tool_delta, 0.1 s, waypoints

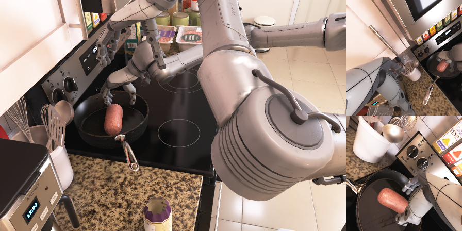R -192 627 869, -4 99 15, -100 -5 4, 66, tips 12 10 134, 25 92 135, 7 92 135, -11 92 131. L -85 308 586, 0 100 0, 98 0 -21, 104, tips 9 10 133, 25 -112 135, 7 -113 135, -11 -113 131. Camera 756, 0 62 78, 100 0 0

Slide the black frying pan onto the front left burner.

R514433504503534520499t500499500i500501500m500500500r500501500 L501499500500500500500
